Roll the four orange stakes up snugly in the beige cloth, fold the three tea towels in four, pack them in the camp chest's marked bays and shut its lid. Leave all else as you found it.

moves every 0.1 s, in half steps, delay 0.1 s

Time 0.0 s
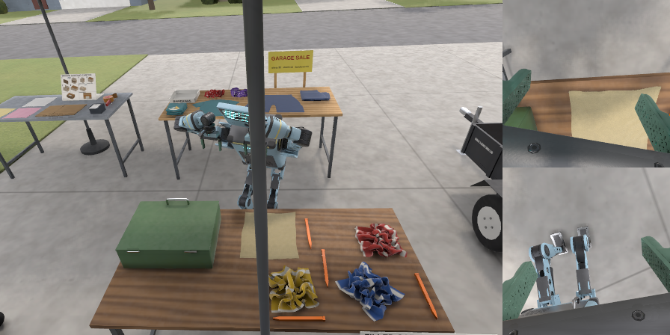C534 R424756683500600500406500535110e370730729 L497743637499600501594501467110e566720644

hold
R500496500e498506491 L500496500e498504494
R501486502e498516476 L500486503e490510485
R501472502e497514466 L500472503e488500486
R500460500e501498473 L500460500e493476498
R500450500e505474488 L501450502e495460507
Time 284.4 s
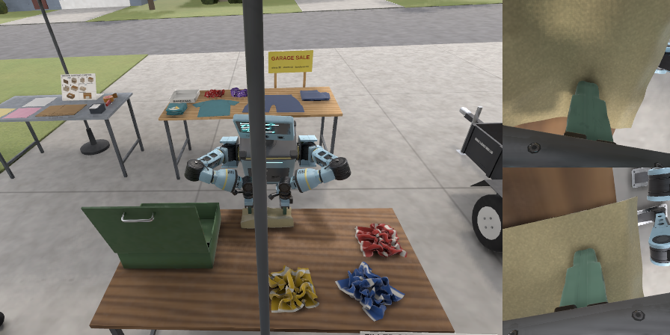C534 R483818594501600499505501600000e411736595 L536818591500600500505500600000e607735582

hold
hold
hold
hold
hold
R500496503501500502540 L500496500500500500540
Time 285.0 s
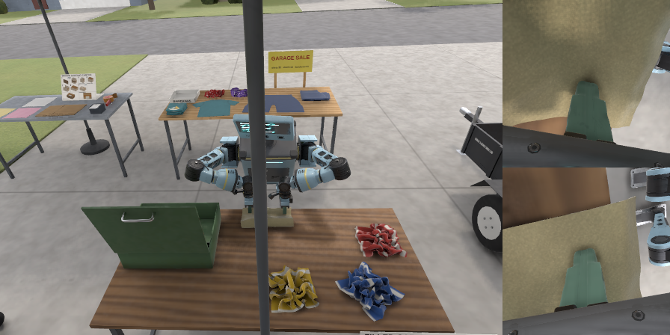C534 R484818595501600499505501600000e411736595 L536818592500600500505500600000e607735582

R500488503501500502540 L500486500500500500540
R498474501500500500540 L500474500500500500540
R499464498500500500540 L500464500500500500540
R501460492502500499540 L500460494500500500540
R504460483500500497534 L503460485500500500535
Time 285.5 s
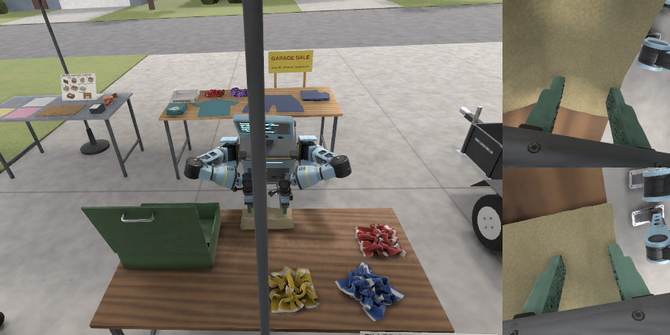C534 R484811595501600500505500600061e410733597 L537811592500600500505500600059e609731584

R507460462499500496500e495480510 L505462466501500504500
R510462444500500494500e500486506 L508460448501500507500
R514462433500500494500e501490502 L512460440501500507500
R514462433500500494500e504492499 L510462438501500507500
R514460433499500493500e506496498 L510462438501500507500
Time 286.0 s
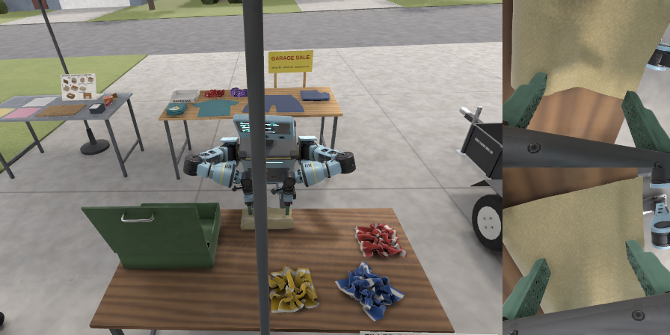C534 R486800581506600500504500600080e410729598 L539800579494600500505500600080e616729588

R512462434499500493500e507498496 L512462440502500506500
R510470447500500494500e507496496 L509470452501500504500
R509478461 L505478466501500504500
R504490480500500497500 L503488482500500503500
R502498493
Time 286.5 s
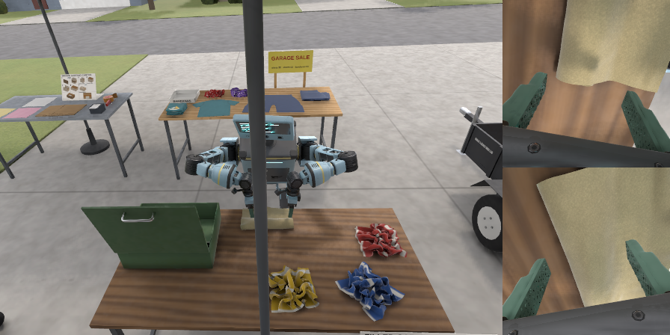C534 R488793568510599501504499600080e412729597 L541793567490599502505499600080e619729589

hold
hold
R504510499497502497500 L492512499500500503500
R509524498499502493500 L480524498499500508500
R515538495500500487500 L469540498499500511500
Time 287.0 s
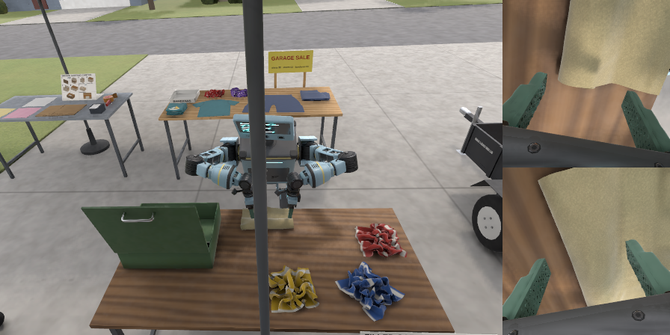C534 R489795568513599500505500600080e412730596 L539795567487599501505499600080e618730589

R518548493498500486500 L462548496499500514500e488524486
R517550496498500486500 L465550496500500516500
R515546495498500489500 L473546497500500513500
R509540498499500493500 L484542500
R502536499 L494536500
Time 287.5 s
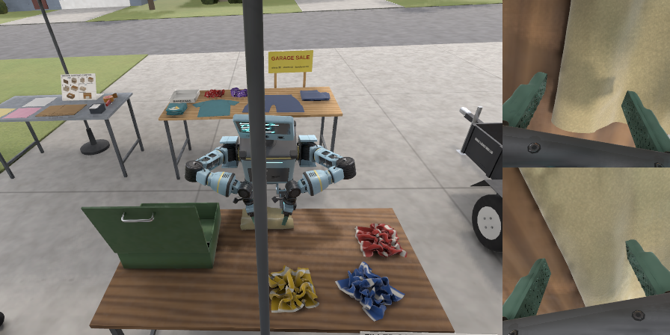C534 R493808567524597498505500600080e410739595 L531808567477597502505500600080e616738585

R500534500e500510497 L499534498498500501500
R500532500 L500532500
R500526500 L501526502
R500518500 L500520500
R500510500 L500510500
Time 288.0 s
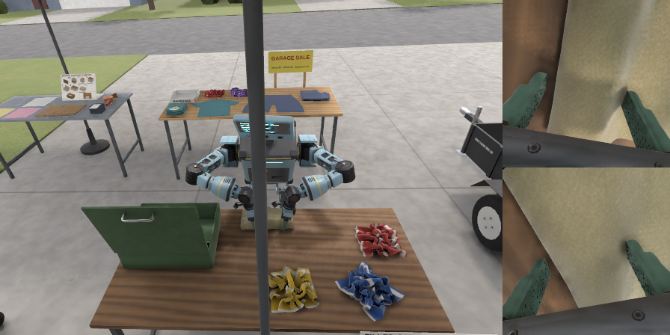C534 R493815567524597498505500600080e411743594 L531815566476597501505500600080e615742584

hold
hold
hold
L500502500
R500504500 L500504500
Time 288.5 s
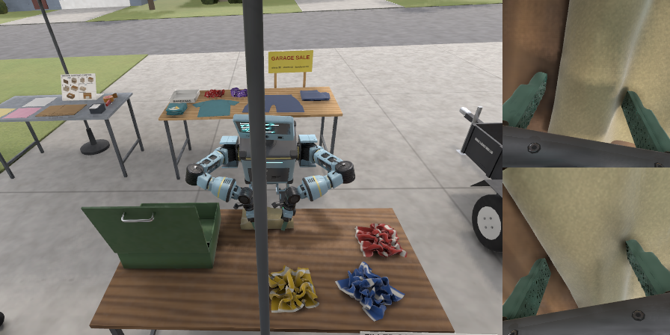C534 R493816567524597498505500600080e411743594 L531816566476597501505500600080e615742584

R500506500 L500506500
R500508500 L500508500
R500508500 L500508500
R500508500 L500508500
R500500500 L500500500
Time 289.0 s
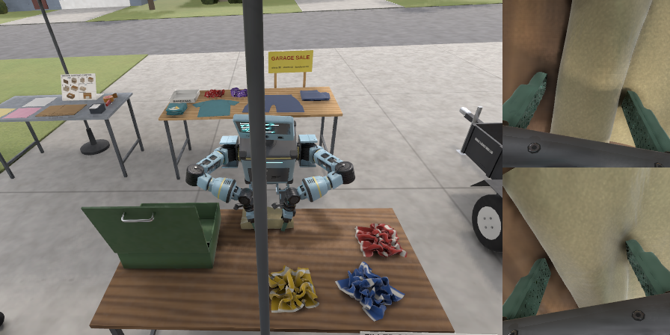C534 R493818567524597498505500600080e411744594 L531817566476597501505500600080e615743584

hold
hold
hold
hold
hold
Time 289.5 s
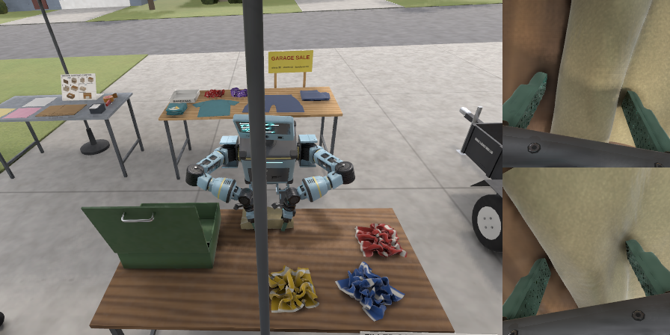C534 R493817567524597498505500600080e411744594 L531817566476597501505500600080e615743584

hold
R500498500 L500498500
hold
hold
hold
hold
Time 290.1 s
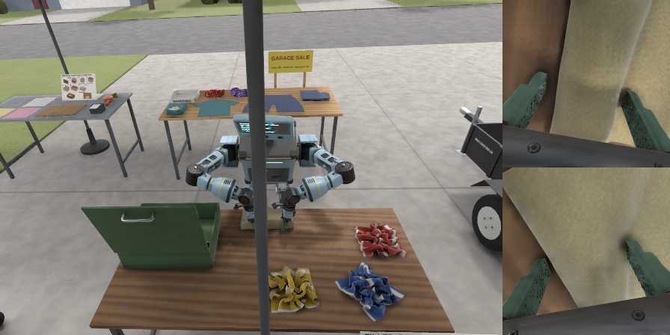C534 R493817567524597498505500600080e411744594 L531817566476597501505500600080e615743584

R500500500500500500460 L500500500500500500460
R500500500500500500460 L500500500500500500460
R502500499500500500460 L500500500500500500460
R500500497500500500490 L500500500500500500460
R500502500500500500490 L500500500500500500490
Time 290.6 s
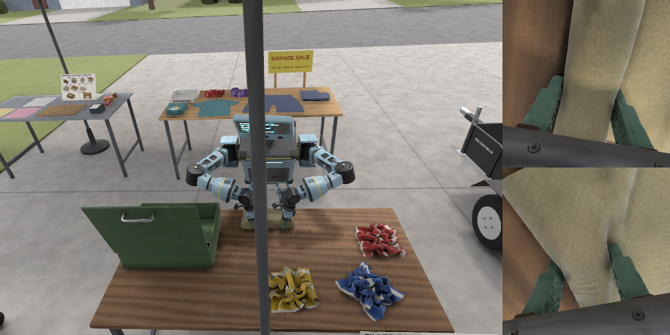C534 R493817566524597498505501600048e411744594 L531817567476597501505500600042e615743584

R500504503500500500490 L499500496500500500490
R500502503500500500490 L500502494500500500490
R500504497500500500490 L499502498498500501490
R500506494498500501490 L499504496497498500490
R500506497497500500490 L499504498500500500490
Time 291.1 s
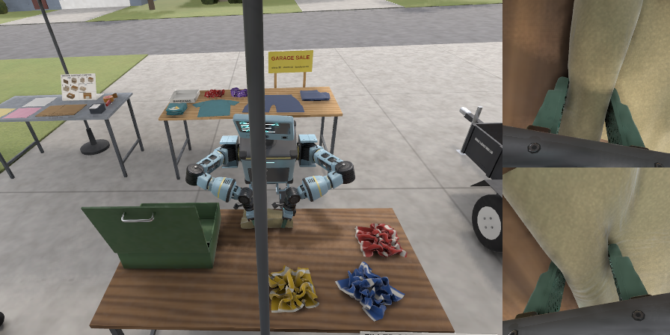C534 R493816567524597499505500600044e411744594 L531816567476597501505500600034e616743584

L499504498500500500490
R500508500500500500500 L499502498500500500490
L499502496500500500490
L500502500500500500490
L501502502500500500490
